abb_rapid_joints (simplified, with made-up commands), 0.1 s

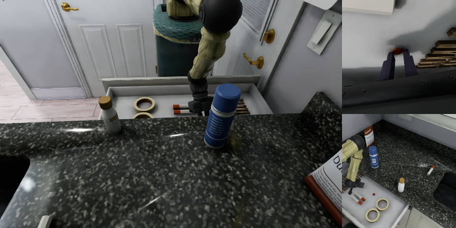R joints -4 82 2 133 -6 -65 -11, 412 69 813, 49 17 -85, -33 94 0, 19. Torso joints 855. Camera 930 -132 1411, -71 6 -70, 8 100 1
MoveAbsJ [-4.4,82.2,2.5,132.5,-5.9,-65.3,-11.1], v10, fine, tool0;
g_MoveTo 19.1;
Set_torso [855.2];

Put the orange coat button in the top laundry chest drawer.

MoveAbsJ [-4.4,82.2,2.5,132.5,-5.9,-65.2,-11.1], v10, fine, tool0;
g_MoveTo 0.0;
